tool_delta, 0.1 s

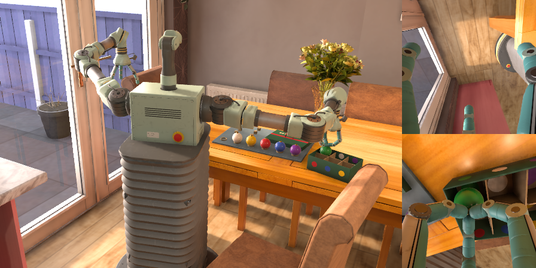R 586 743 1690, 0 100 7, 4 7 -100, 5, tips 0 -11 133, 9 5 133, -9 5 133. L -416 575 2153, 0 100 0, 98 0 -19, 142, tips 0 82 147, 71 -41 147, -71 -41 147. Base. Camera 1619, 1 38 93, 100 -1 0

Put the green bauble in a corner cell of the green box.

R500502529500500500495t500504498i496497497m504497497 L500500500500500500500 B500500500
